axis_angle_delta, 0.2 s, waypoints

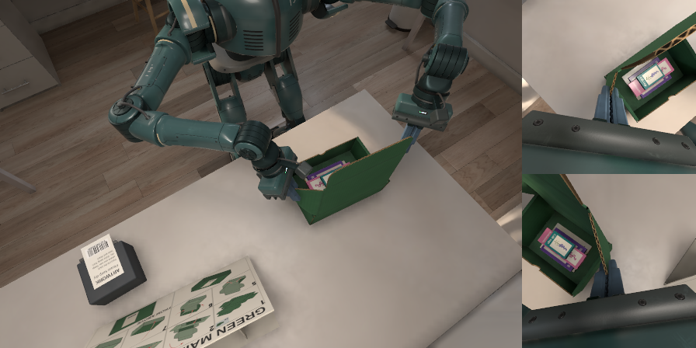R 571 -159 165, 38 32 -87, 73 -68 7, 2. L 585 132 197, 32 -25 -91, -73 -68 -7, 2. Base. Camera 772 -330 836, -39 16 -91, 43 90 -2

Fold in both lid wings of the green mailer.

right position: -3.8 4.7 -2.0; rotation: 0.20 -0.23 -0.95 51.5; gripper: 0.0
left position: -3.6 -2.6 -1.6; rotation: -0.19 -0.22 0.96 52.2; gripper: 0.0
base: 0.0 0.0 0.0
